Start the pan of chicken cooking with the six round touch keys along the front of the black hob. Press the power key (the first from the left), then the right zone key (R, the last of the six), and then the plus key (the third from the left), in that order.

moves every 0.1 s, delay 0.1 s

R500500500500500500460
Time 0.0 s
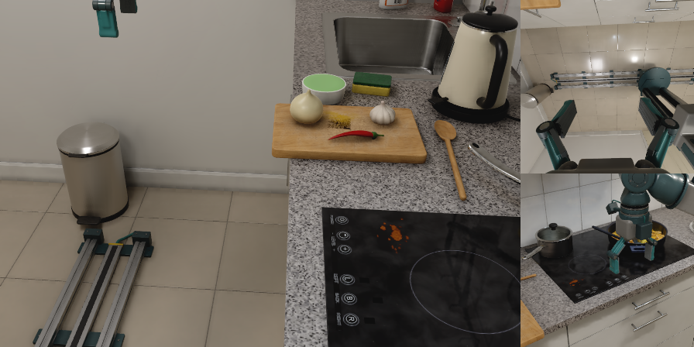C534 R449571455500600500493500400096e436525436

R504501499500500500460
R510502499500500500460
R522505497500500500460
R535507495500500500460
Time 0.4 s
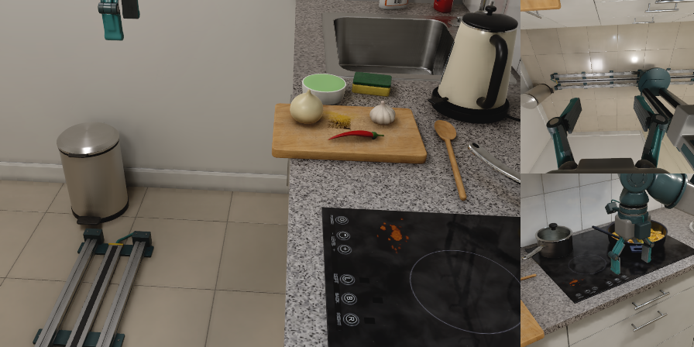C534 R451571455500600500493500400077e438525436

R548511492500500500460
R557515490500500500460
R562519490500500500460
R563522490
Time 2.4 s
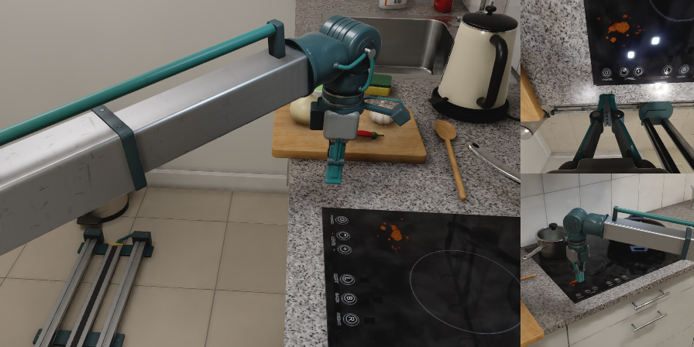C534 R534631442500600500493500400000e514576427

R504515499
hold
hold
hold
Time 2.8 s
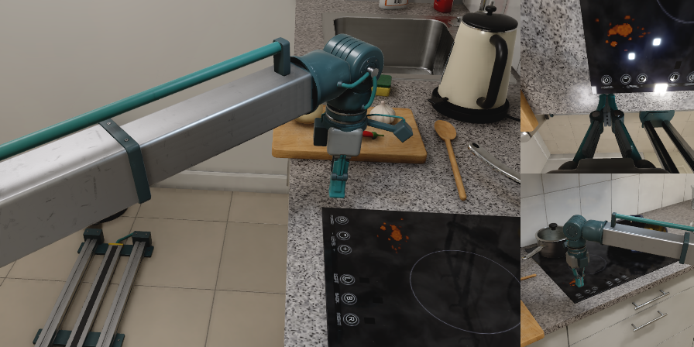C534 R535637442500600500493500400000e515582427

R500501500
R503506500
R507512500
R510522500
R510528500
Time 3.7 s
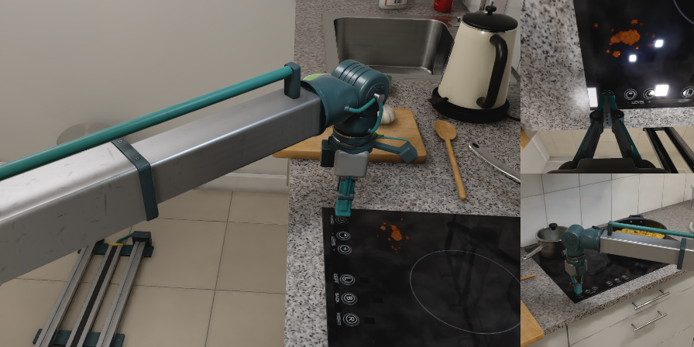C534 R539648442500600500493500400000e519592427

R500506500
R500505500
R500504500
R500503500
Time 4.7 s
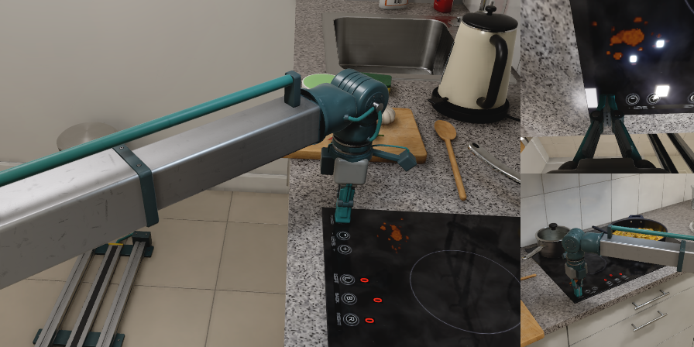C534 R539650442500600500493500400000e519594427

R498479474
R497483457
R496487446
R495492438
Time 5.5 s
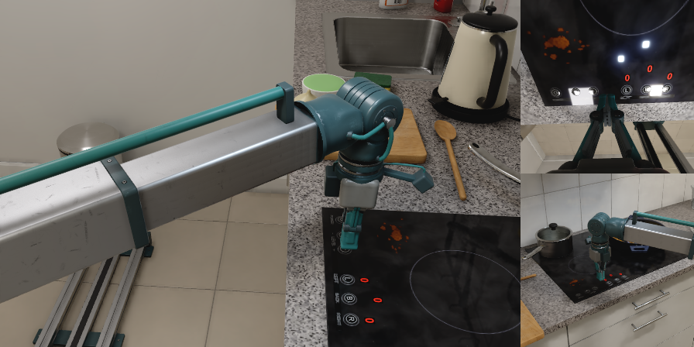C534 R537642409500600500493500400000e515587394

R496508444
R497511453
R498513462
R498514475
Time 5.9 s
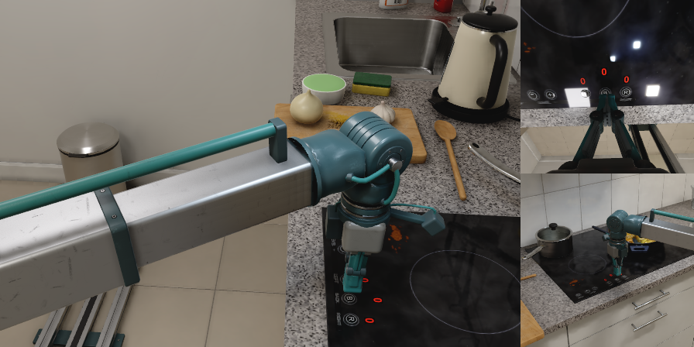C534 R536644392500600500493500400000e513589381

R499513485
R499510493
R500507497
R500505499
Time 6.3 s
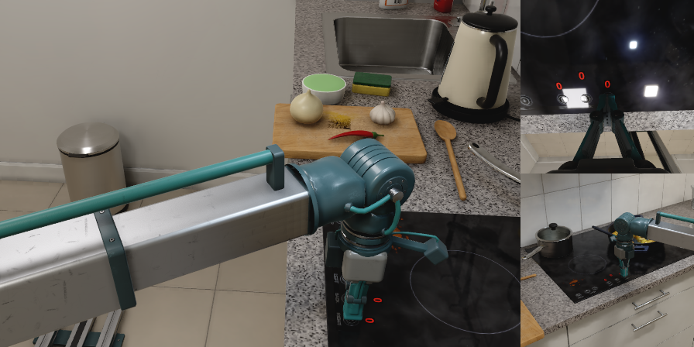C534 R535649385500600500493500400000e512593375

R500504500
R500504500
R500504501
hold
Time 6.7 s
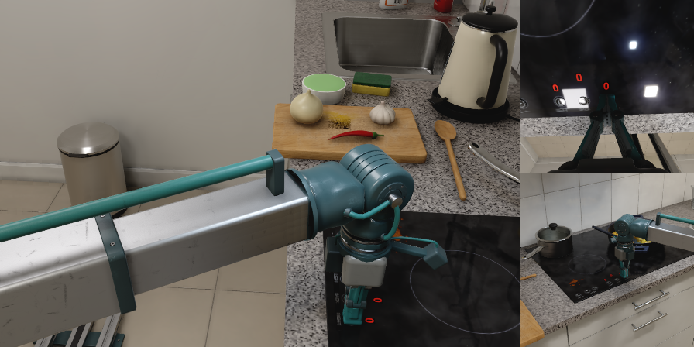C534 R535650385500600500493500400000e512594375

hold
R500495500
R500487503
R501479514
R502476528
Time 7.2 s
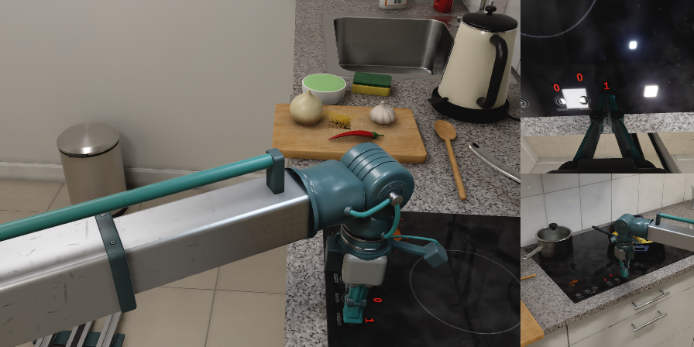C534 R535649385500600500493500400000e512593375

R503481546
R504489559
R505498564
R505504563
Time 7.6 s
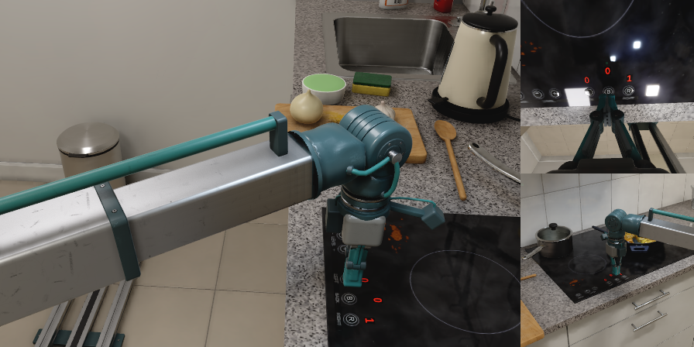C534 R536642399500600500493500400000e514587387

R504510554
R503514543
R502516528
R501516516
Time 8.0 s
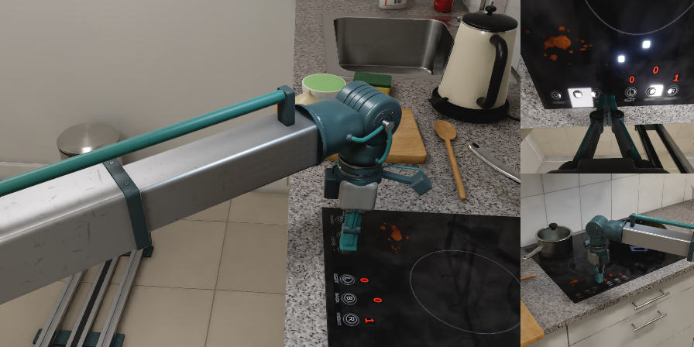C534 R538645418500600500493500400000e516589405

R500512507
R500508502
R500505501
R500505500
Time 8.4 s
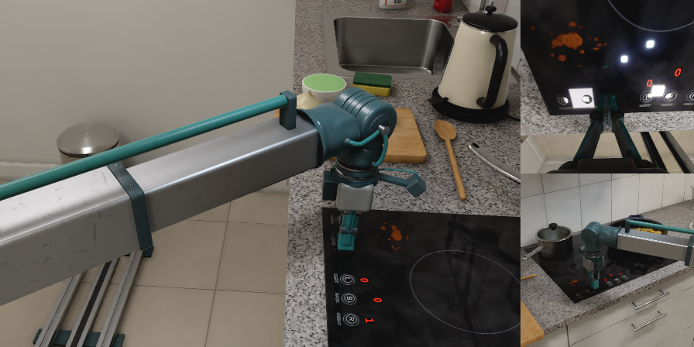C534 R538649422500600500493500400000e517593409

R500504500
R500504500
hold
hold
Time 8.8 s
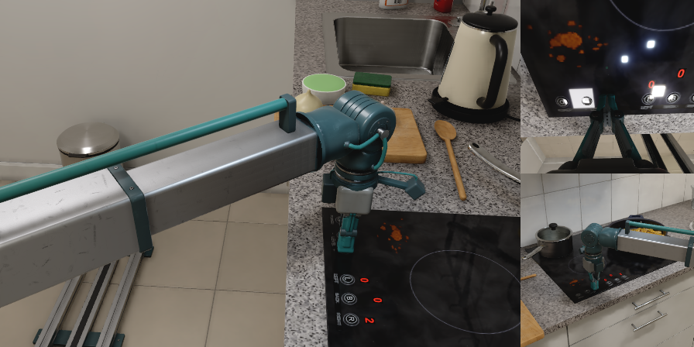C534 R538650422500600500493500400000e517594409

R500495500
R500486500500500500540
R499472500500500500540
R498460500500500500540
R494449500500500500540
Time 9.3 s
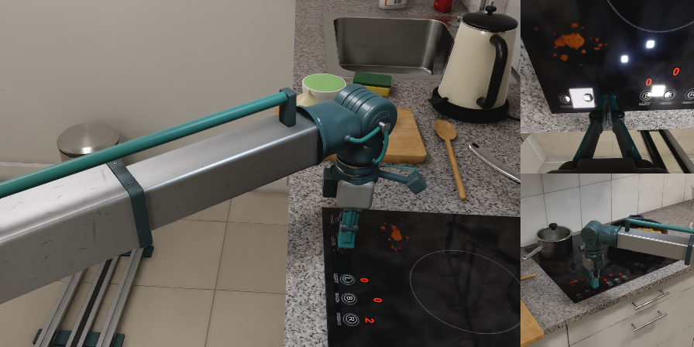C534 R538646422500600500493500400004e517591409

R490444500500500500540
R486445501500500500540
R484453501500500500540
R485467501500500500540
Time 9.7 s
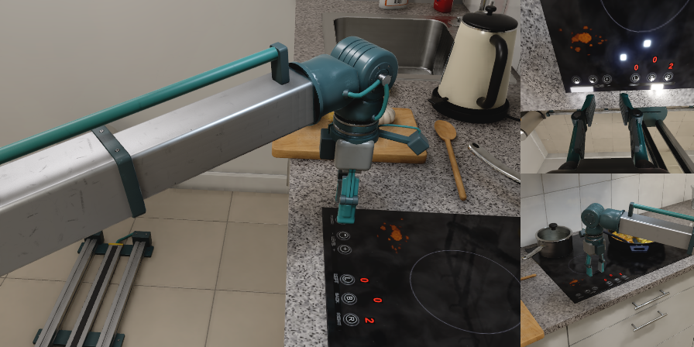C534 R535628423500600500493500400040e514574409

R488478501500500500540
R493489501500500500540
R497495501500500500540
R499499500500500500528
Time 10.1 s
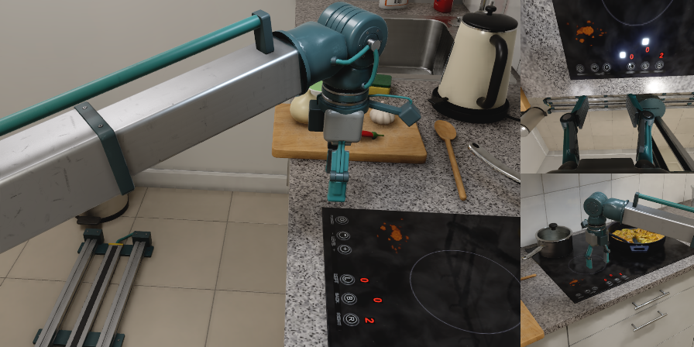C534 R530619423500600500493500400068e510566409

R500500500
hold
hold
hold
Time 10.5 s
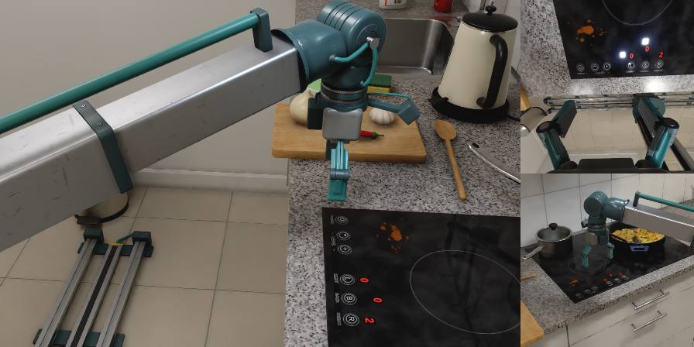C534 R530618423500600500493500400096e509566409

hold
hold
hold
hold
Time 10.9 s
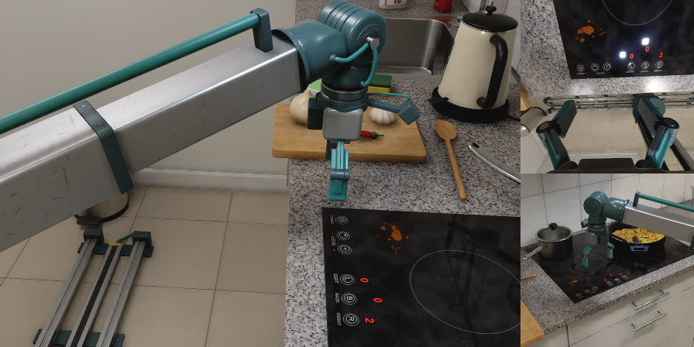C534 R530618423500600500493500400096e510566409

hold
hold
hold
hold
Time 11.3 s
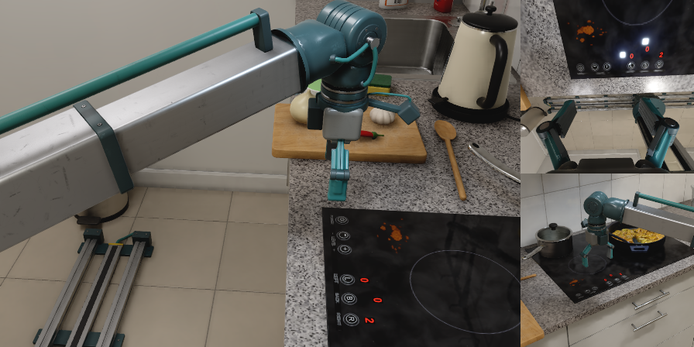C534 R530618423500600500493500400096e509566409

done
